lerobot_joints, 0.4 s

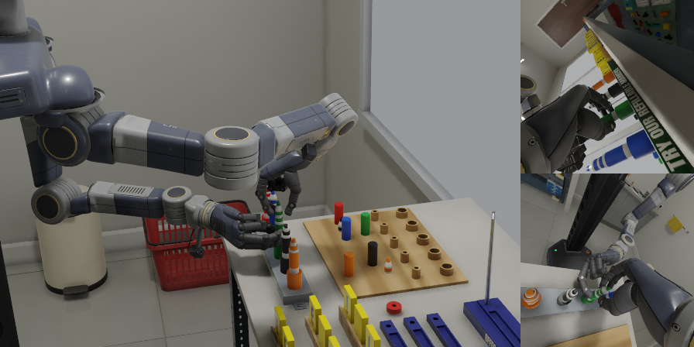R joints 39 86 -91 60 120 -104 -114, 479 -228 127, 0 0 -100, -74 67 0, 20, tips 15 29 124, 24 64 125, 6 64 125, -10 40 66, -22 39 59. L joints -69 14 27 77 76 -15 -171, 473 -226 70, 94 -35 -5, 35 94 0, 12, tips 15 -33 124, 24 -60 126, 6 -61 125, -10 -43 56, -22 -42 51. Torso joints 599. Base. Camera -190 -1640 905, 37 83 -41, 91 -42 -4
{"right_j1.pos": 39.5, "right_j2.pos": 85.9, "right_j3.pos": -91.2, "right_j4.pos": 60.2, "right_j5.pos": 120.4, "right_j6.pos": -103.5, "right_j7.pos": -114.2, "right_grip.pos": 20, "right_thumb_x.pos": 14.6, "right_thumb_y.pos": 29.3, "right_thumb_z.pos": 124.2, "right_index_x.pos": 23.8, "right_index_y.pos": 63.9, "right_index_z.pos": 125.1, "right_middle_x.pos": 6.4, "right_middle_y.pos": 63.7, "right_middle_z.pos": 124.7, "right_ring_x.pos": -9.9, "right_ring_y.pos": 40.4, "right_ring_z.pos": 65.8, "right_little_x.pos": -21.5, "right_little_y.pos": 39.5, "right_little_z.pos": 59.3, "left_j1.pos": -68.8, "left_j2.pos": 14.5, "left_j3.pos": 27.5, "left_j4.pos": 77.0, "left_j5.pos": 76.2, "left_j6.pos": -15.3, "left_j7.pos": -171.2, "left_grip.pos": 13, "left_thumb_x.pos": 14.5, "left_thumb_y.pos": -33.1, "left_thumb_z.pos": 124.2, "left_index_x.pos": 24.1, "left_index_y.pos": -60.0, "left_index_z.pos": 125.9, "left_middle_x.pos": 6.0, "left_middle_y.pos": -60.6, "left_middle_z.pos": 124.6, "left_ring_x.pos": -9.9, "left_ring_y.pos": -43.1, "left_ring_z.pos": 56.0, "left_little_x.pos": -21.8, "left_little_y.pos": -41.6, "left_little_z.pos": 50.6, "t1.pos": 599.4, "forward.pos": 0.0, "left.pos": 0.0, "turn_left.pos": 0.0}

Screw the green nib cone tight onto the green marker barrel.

{"right_j1.pos": 41.7, "right_j2.pos": 86.4, "right_j3.pos": -91.8, "right_j4.pos": 62.1, "right_j5.pos": 122.1, "right_j6.pos": -100.1, "right_j7.pos": -109.7, "right_grip.pos": 7, "right_thumb_x.pos": 15.2, "right_thumb_y.pos": 36.6, "right_thumb_z.pos": 123.8, "right_index_x.pos": 23.8, "right_index_y.pos": 58.2, "right_index_z.pos": 125.1, "right_middle_x.pos": 6.5, "right_middle_y.pos": 58.4, "right_middle_z.pos": 124.7, "right_ring_x.pos": -9.9, "right_ring_y.pos": 40.4, "right_ring_z.pos": 65.8, "right_little_x.pos": -21.5, "right_little_y.pos": 39.5, "right_little_z.pos": 59.1, "left_j1.pos": -68.8, "left_j2.pos": 14.5, "left_j3.pos": 27.6, "left_j4.pos": 77.3, "left_j5.pos": 75.1, "left_j6.pos": -15.4, "left_j7.pos": -170.1, "left_grip.pos": 0, "left_thumb_x.pos": 15.8, "left_thumb_y.pos": -51.8, "left_thumb_z.pos": 117.9, "left_index_x.pos": 21.8, "left_index_y.pos": -49.9, "left_index_z.pos": 121.6, "left_middle_x.pos": 5.5, "left_middle_y.pos": -51.0, "left_middle_z.pos": 120.1, "left_ring_x.pos": -10.1, "left_ring_y.pos": -42.6, "left_ring_z.pos": 55.8, "left_little_x.pos": -21.0, "left_little_y.pos": -40.8, "left_little_z.pos": 51.0, "t1.pos": 597.6, "forward.pos": 0.1, "left.pos": 0.0, "turn_left.pos": 0.0}
